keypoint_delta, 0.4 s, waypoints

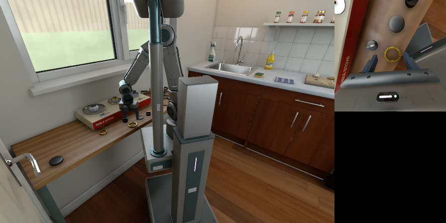R -234 542 908, 2 98 17, 99 1 -16, 74. Base. Camera 605, 0 48 88, 100 0 0

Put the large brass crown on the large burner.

R505504494501500501500500496 B500500500
